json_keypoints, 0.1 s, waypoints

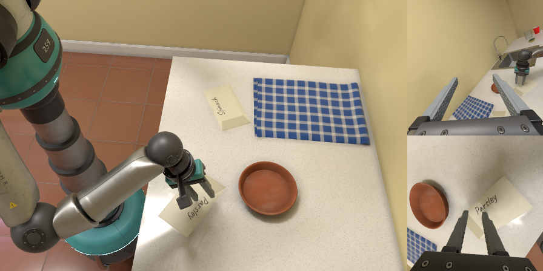R 426 -169 42, 33 5 -94, -93 -14 -33, 31. L 343 200 394, 71 -70 -7, -67 -63 -40, 80. Camera 448 -529 829, -4 56 -83, 100 9 1
{"right": {"points": [387.1, -174.4, 155.4, 450.1, -165.1, 50.5, 402.8, -172.4, 33.7]}, "left": {"points": [257.9, 284.4, 402.4, 309.5, 168.4, 374.3, 376.2, 231.6, 413.8]}}

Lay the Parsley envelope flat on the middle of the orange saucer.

{"right": {"points": [387.0, -175.2, 149.3, 449.6, -165.4, 44.3, 402.3, -172.8, 27.6]}}
